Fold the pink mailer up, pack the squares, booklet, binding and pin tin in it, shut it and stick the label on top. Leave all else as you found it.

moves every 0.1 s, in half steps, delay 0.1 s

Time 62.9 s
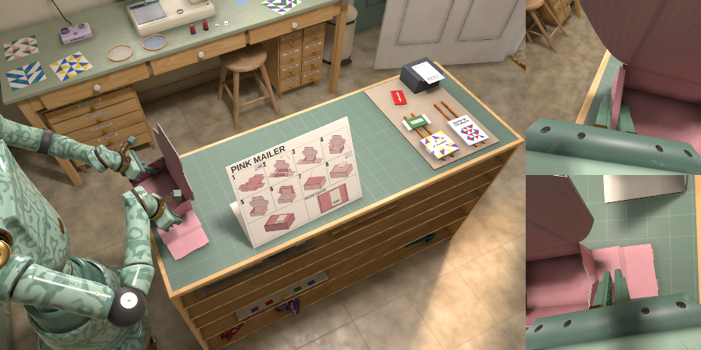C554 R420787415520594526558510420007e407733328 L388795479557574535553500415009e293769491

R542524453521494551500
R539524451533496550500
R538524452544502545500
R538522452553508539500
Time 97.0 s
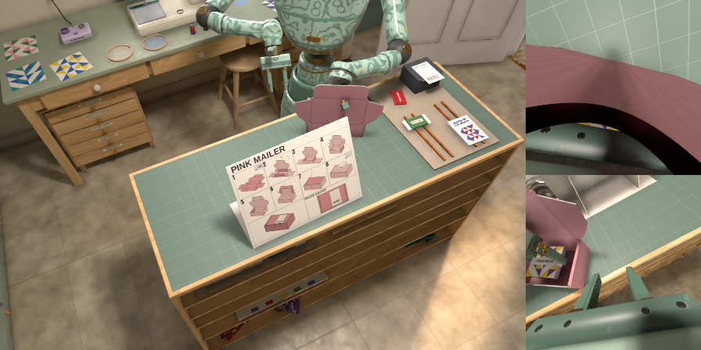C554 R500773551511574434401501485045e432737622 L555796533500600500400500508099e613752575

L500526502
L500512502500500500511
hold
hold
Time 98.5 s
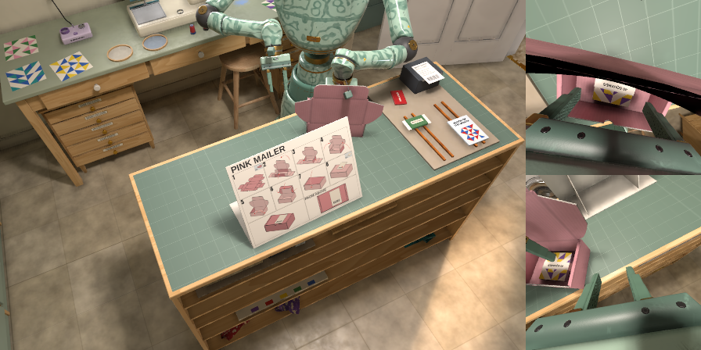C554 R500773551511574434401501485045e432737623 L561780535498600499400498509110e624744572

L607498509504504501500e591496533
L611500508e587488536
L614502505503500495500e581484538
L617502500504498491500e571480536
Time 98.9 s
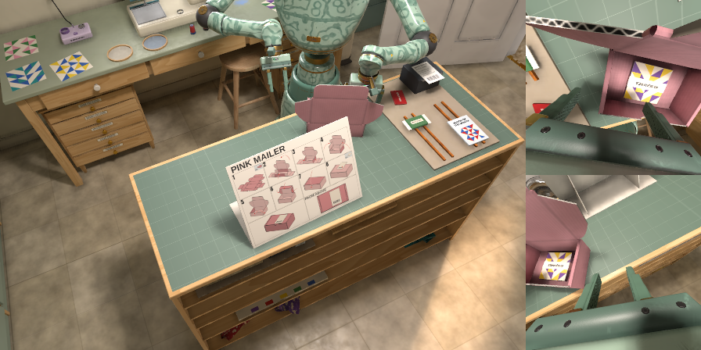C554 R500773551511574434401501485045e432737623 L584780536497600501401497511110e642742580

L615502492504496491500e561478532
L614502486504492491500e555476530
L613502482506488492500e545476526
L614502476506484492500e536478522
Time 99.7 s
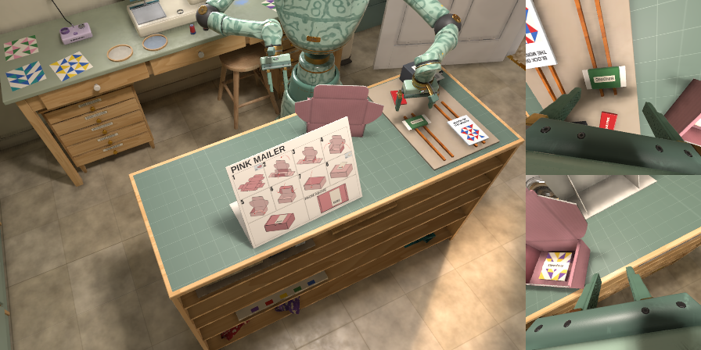C554 R500773551511574434401501485045e432737622 L632780529505600508400506494110e660734590

L606498472498478499500e510490506
L605498474496478499500
L603500475494476499500
L599500476492476500500
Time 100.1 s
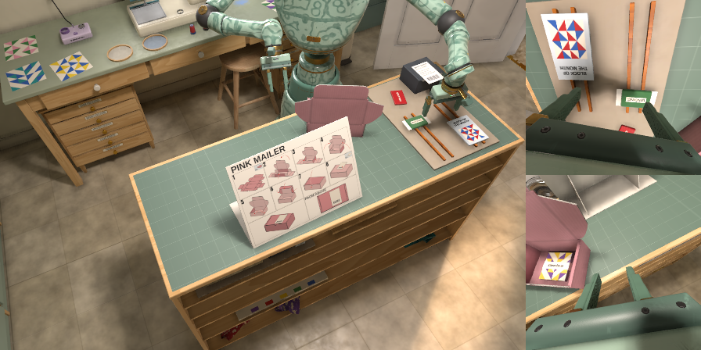C554 R500773551511574434401501485045e432737622 L655780523504600508403505478110e661732591

L595500477492476502500
L590504480490476502500
L578506483488478503500
L547504490
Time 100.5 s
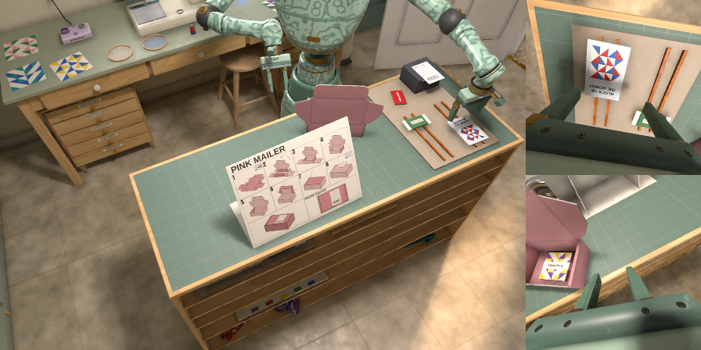C554 R500773551511574434401501485045e432737622 L675781519500600502408501461110e661729589

L516500496498496499500
L500500498
hold
L500504498
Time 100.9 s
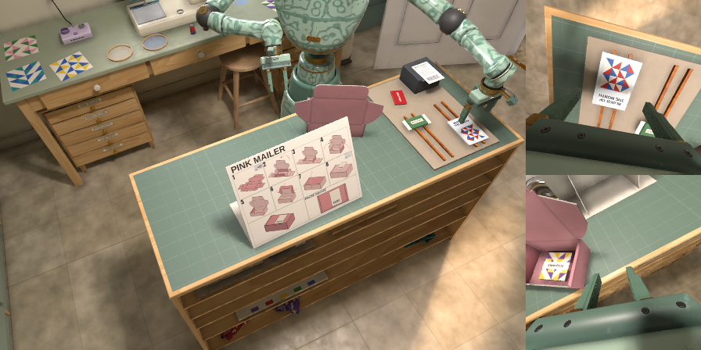C554 R500773551511574434401501485045e432737622 L679781518500600500409500458110e661729588

L504532491498502500500
L508560484498504500500
L505570486
L501560494500502498500
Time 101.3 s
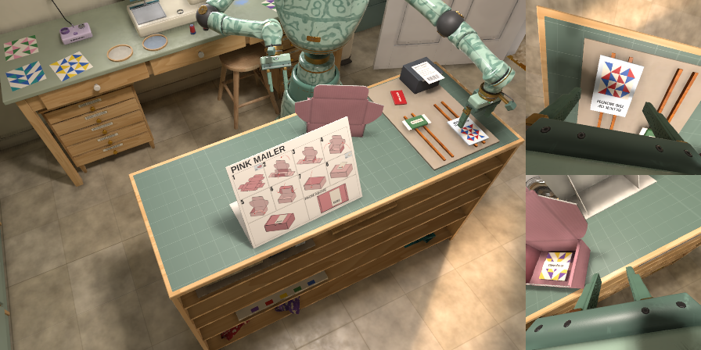C554 R500773551511574434401501485045e432737622 L681790516500600500409500459110e656732584

L500546500
L502534501
L500522500
L500512500
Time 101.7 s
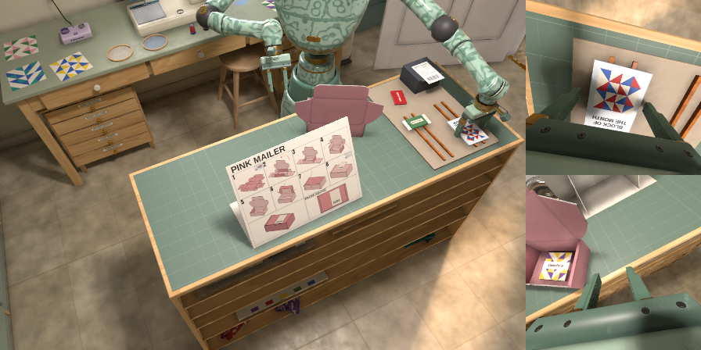C554 R500773551511574434401501485045e432737622 L681799516500600500408500460110e653733582

L500504500
hold
hold
L500498500500500500496
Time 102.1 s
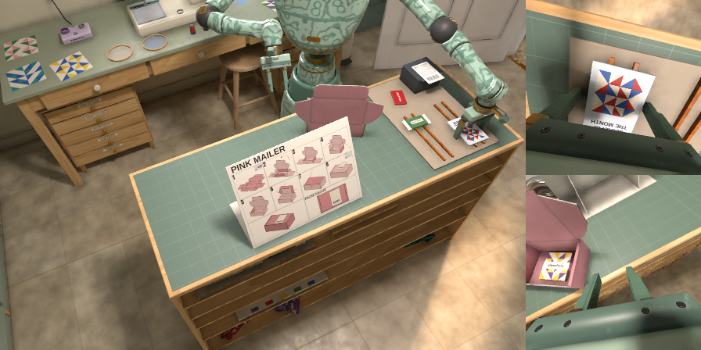C554 R500773551511574434401501485045e432737622 L681800516501600499408500460110e652733582

hold
L500500502500500500496
hold
L500498500500500500496
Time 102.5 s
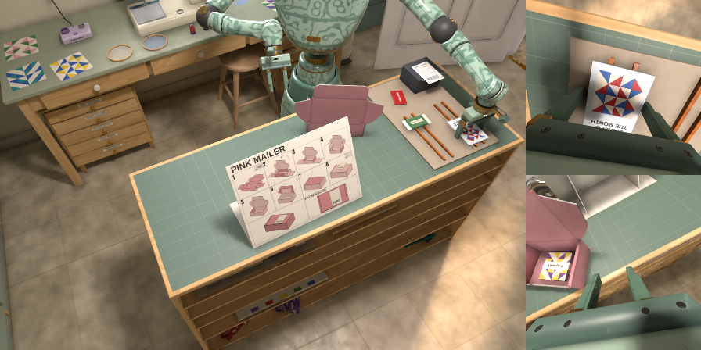C554 R500773551511574434401501485045e432737622 L681800516501600500408500460103e652733582

hold
L498500500500500500496
hold
L500498502500500500496
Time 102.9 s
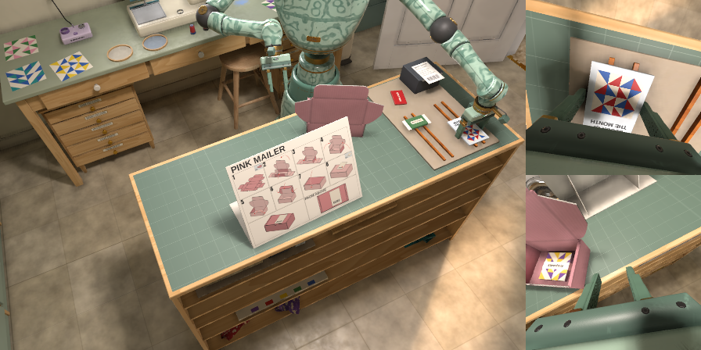C554 R500773551511574434401501485045e432737622 L681800516501600500408500460095e652733581

L500498502
L500498502500500500496
hold
L500500500
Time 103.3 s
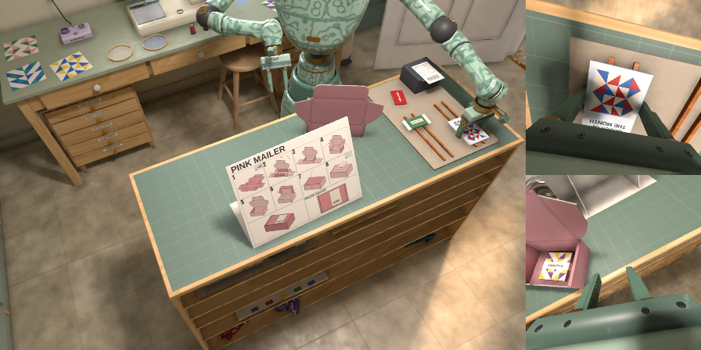C554 R500773551511574434401501485045e432737622 L681800516501600500408500460090e652733582

hold
L500500500500500500496
hold
hold
L500488500
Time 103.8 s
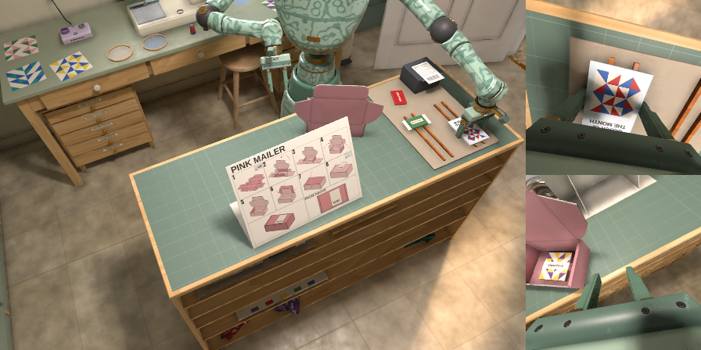C554 R500773551511574434401501485045e432737622 L681800516501600500408500460089e652733581

L500474500
L500454502
L495444503500504500500
L471456507505528497500
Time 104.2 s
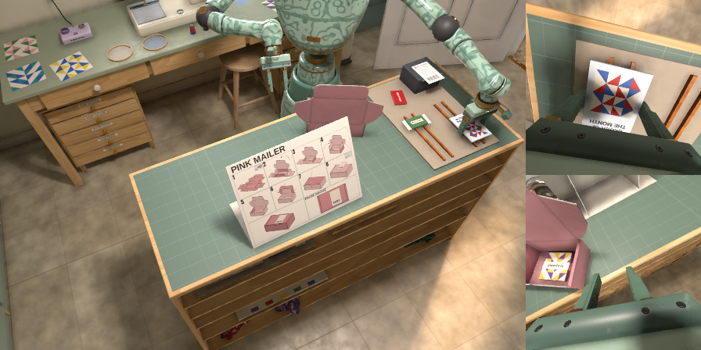C554 R500773551511574434401501485045e432737622 L680792516501600499408501461089e655732584

L445474511510552491500
L426486516514566488500
L420490520514568490500
L417490524513566493500
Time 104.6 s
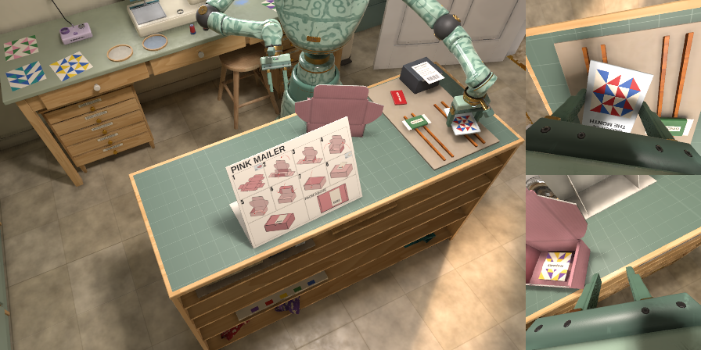C554 R500773551511574434401501485045e432737622 L666788518510599506401510503089e657735588

L414490527511564495500
L411490530512562497500
L409488533510562498500
L408488535508560498500
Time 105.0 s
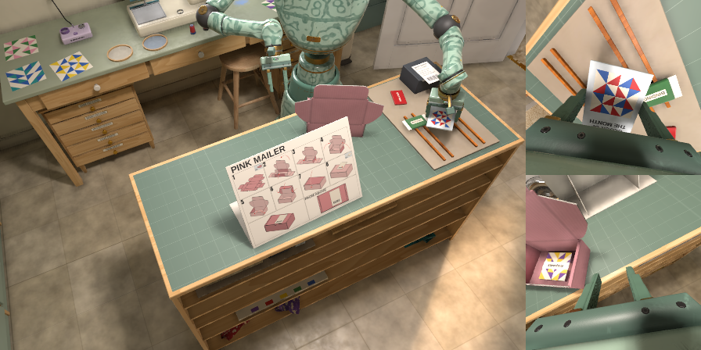C554 R500773551511574434401501485045e432737622 L648786524517598506413512548089e658737590

L406488537506560501500
L404486538505558503500e492512500
L402486538503556503500
L402486536503552505500
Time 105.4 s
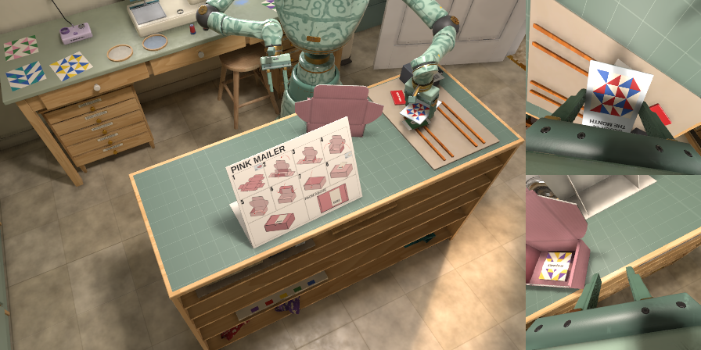C554 R500773551511574434401501485045e432737622 L628783532519598501441510580089e657739591

L402486536501550506500
L401486535499550506500e476518487
L401488533498546509500e468522485
L399490527499542511500e466514478
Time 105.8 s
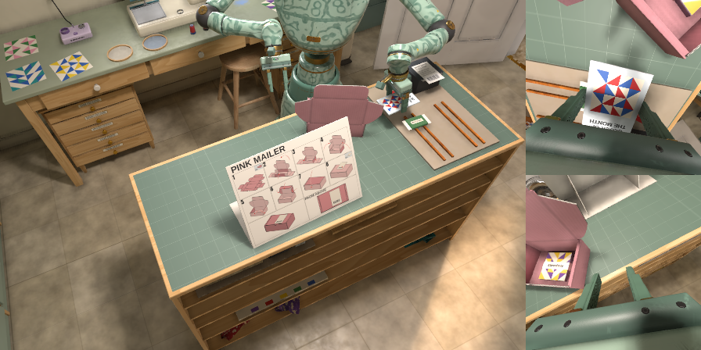C554 R500773551511574434401501485045e432737622 L607780539514599495472509596089e652742588

L399492523498538509500e462506470
L401494514500532508500e451512467
L401494508500528510500
L403496501502522510500
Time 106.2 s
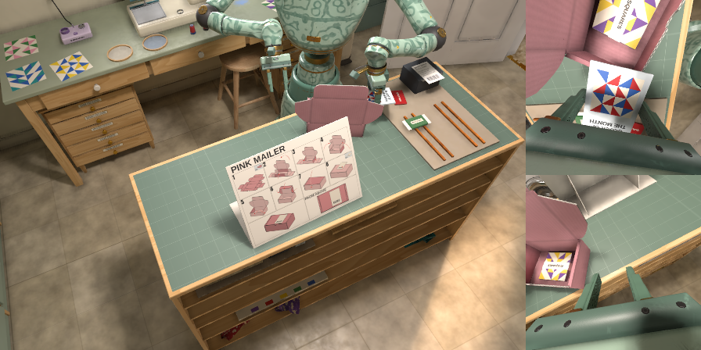C554 R500773551511574434401501485045e432737623 L585779542506599492496508600089e642744581

L406498494504516509500e435504462
L409500491506512507500e431500463
L413502489506510507500
L417504488507508504500
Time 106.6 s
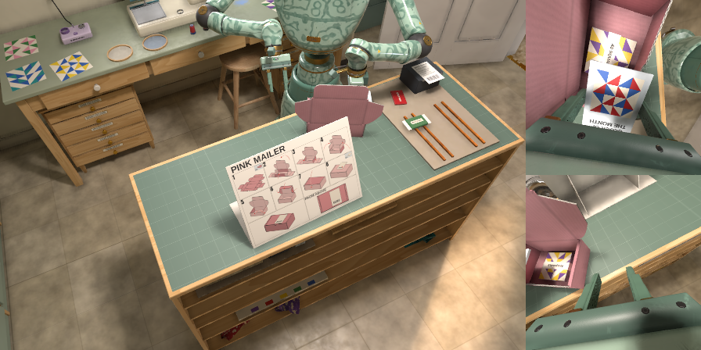C554 R500773551511574434401501485045e432737622 L566779540501600496506504600089e627745573

L427506487506504501500
L455504493504502499500
hold
hold
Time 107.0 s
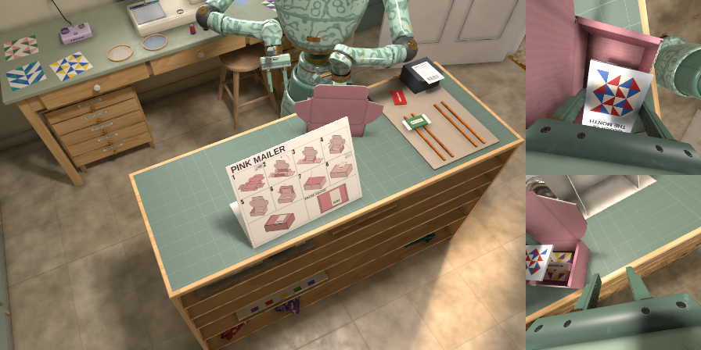C554 R500773551511574434401501485045e432737622 L555780538501600500509500600089e617745570

hold
hold
hold
L496522491
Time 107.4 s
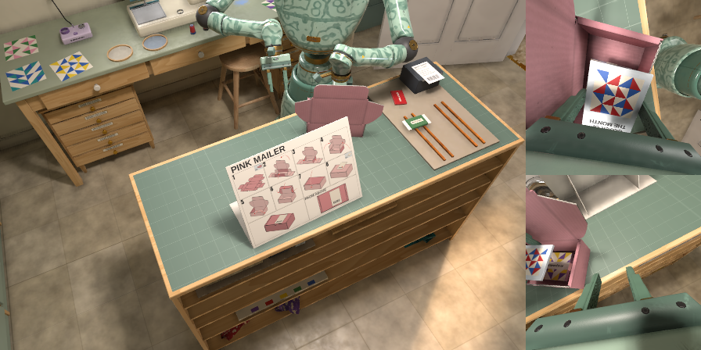C554 R500773551511574434401501485045e432737622 L556780538500600499509501600089e617745570

L494544483502502500500
L495558489e478542526
L497558497e485542531
L500554502
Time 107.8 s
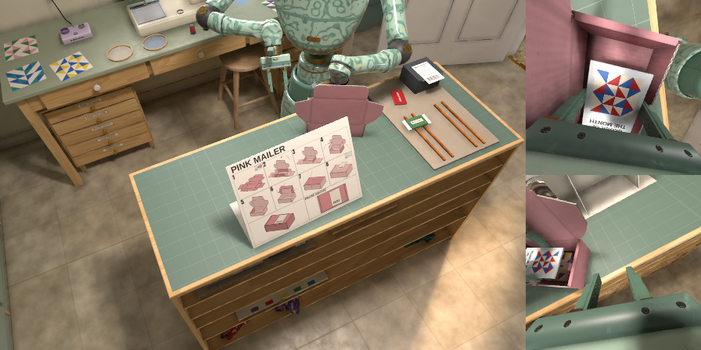C554 R500773551511574434401501485045e432737622 L555791536501600501510499600089e613752575

L502542501
L500528502
L498516500500500502510
L500506500500500502507
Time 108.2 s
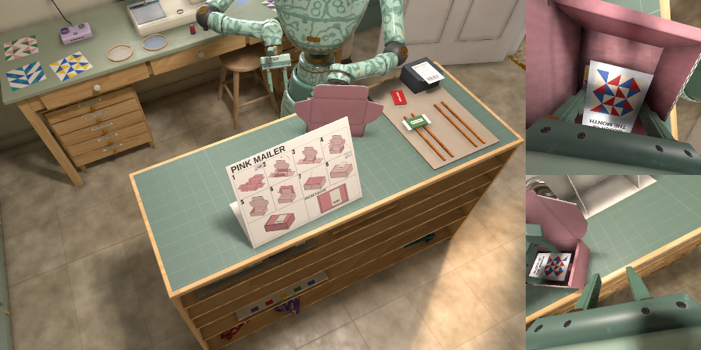C554 R500773551511574434401501485045e432737622 L555798536500600500510499600089e612755578

hold
L500500502
hold
hold
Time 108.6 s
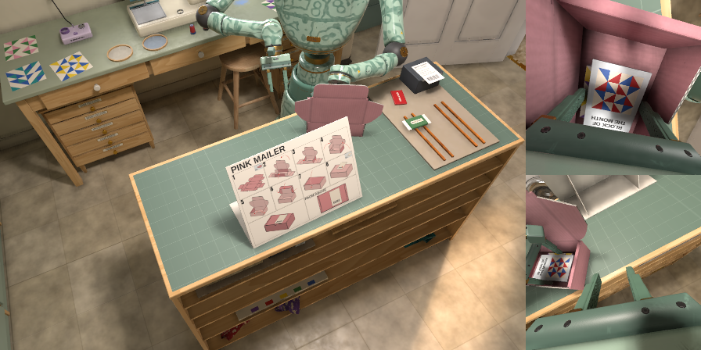C554 R500773551511574434401501485045e432737622 L555799536500600500509500600096e612755578

hold
L502472500
L502442500
L505418503
L516414508498500500500
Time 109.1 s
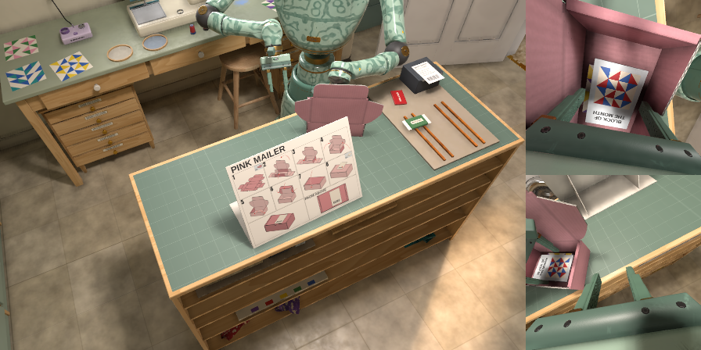C554 R500773551511574434401501485045e432737622 L555791536500600500510500600096e614750574

L548438513497498503500e560472493
L582472517493496506496e588496524
L602492520493494506500e601504541
L608496519494494501496e600498547
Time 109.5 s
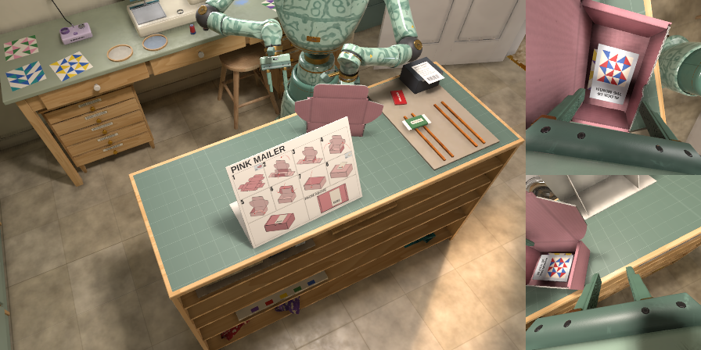C554 R500773551511574434401501485045e432737623 L567780539497600496508504600092e631747577

L612498514495490497500e594488547
L615498507497486495496e590480546
L616500496499482494500e578474543
L614500486502480493496e565472538
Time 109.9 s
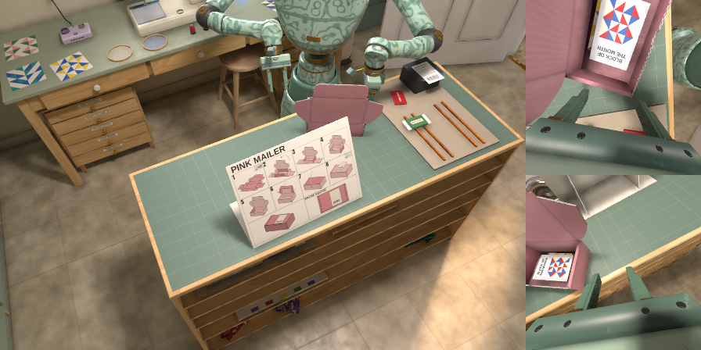C554 R500773551511574434401501485045e432737623 L591779541499600492500508600084e650744587

L612502477504478493500e551472531
L607502467505474495496e539474523
L602504463506472499500e529478518
L597506460506472501500e521484511
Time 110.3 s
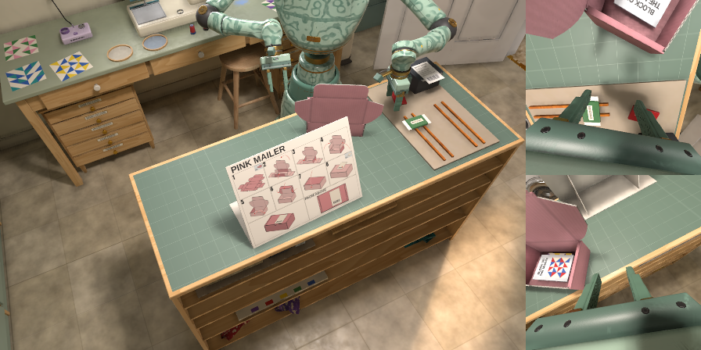C554 R500773551511574434401501485045e432737623 L614780536503600495482505598076e659738593

L593508461505472503500e512490507
L582508463505474505500
L551506479503484505500
L517502492
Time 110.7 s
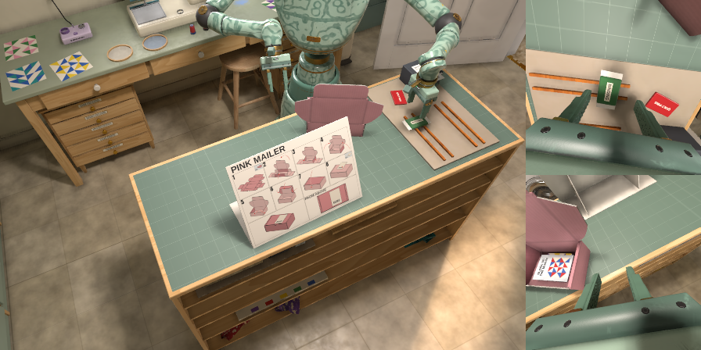C554 R500773551511574434401501485045e432737623 L633781528500600500464500593076e661736594

hold
hold
hold
L500500502
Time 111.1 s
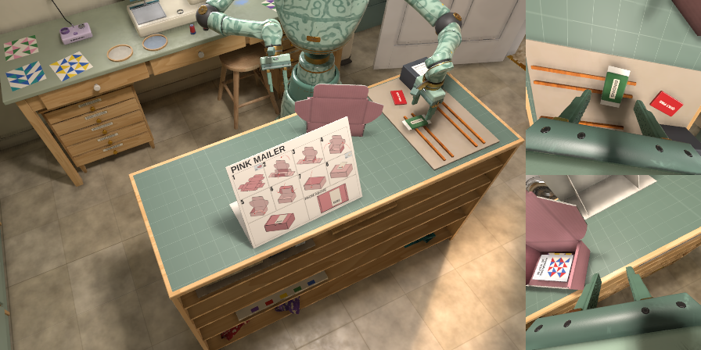C554 R500773551511574434401501485045e432737623 L633781527500600500463500593076e661737593

L500514502
L501540504500502500500
L499558504500504500500
L499562504
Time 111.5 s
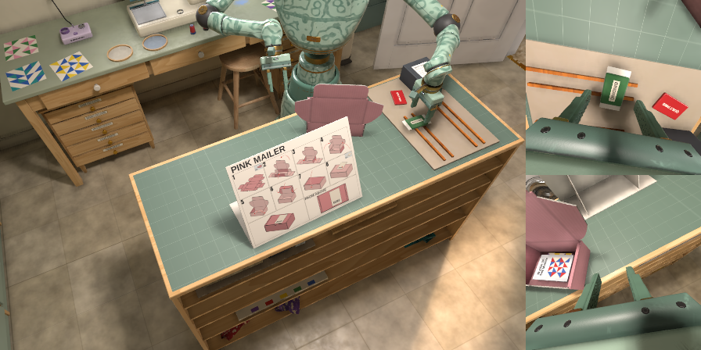C554 R500773551511574434401501485045e432737623 L633789528500600500464499593076e659740595

L500552502
L500540500
L500526500
L499516502
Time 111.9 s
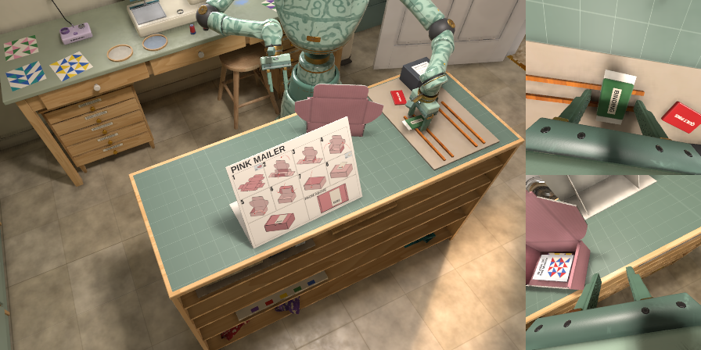C554 R500773551511574434401501485045e432737623 L633798528500600500465500594076e657745596

L500508502
hold
hold
hold
L500504502502500500496
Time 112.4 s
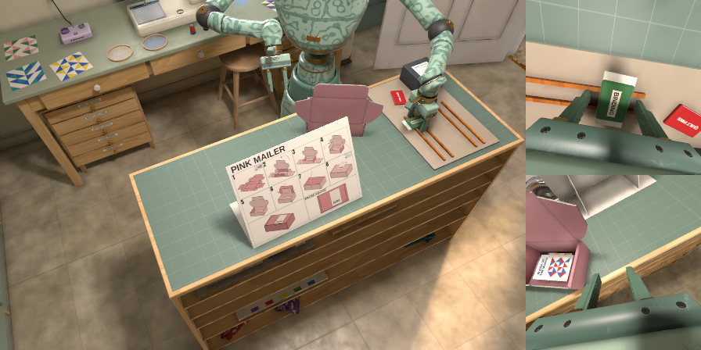C554 R500773551511574434401501485045e432737623 L633799528500600499465501594076e657745597

hold
L499504502502500500496
hold
L499504504502500501496
